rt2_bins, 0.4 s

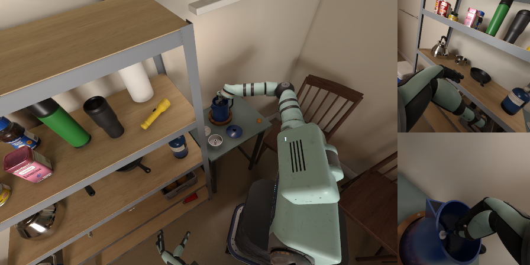R 488 -589 160, 0 -6 -100, 66 -75 5, 1, tips 13 30 105, 18 41 105, 3 46 106. L 417 238 312, 27 -88 -39, -95 -31 2, 81, tips 13 10 103, 18 -89 104, 3 -89 105. Base. Camera 243 260 1023, 28 -53 -80, -93 -34 -10

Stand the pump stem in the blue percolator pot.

0 127 135 165 128 129 129 173 128 117 128 128 143 129 128 139 128 128 128 128 128 128 128 0 128 128 128 128 128 128 128 128 128 128 128 128
